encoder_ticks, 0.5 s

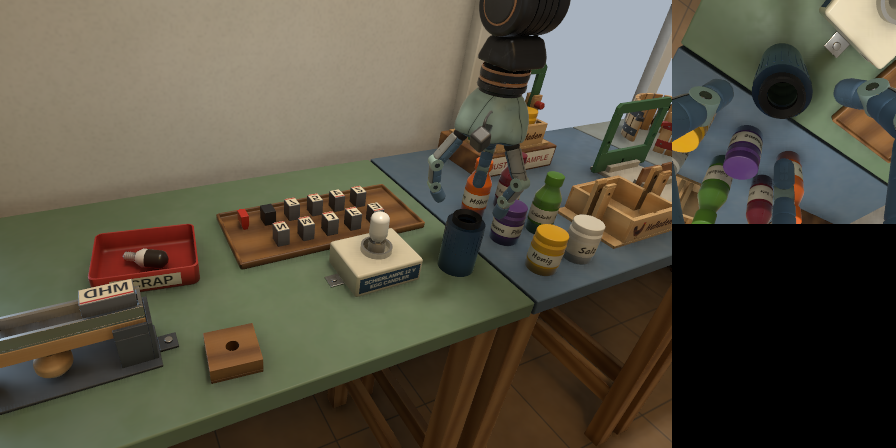R joints -19 29 104 -3 38 -8, 452 162 130, 1 1 -100, 87 48 1, 79, tips 0 -48 147, 41 23 147, -41 24 147. Torso joints 282. Base. Camera -115 437 453, 83 -12 -55, -10 -99 6
1833,2383,3237,2011,2486,1961,79,0,-48,147,41,23,147,-41,24,147,282,0,0,2048

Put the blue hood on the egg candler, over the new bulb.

1830,2417,3239,1995,2453,1972,69,0,-43,147,36,21,147,-37,21,147,282,0,0,2048
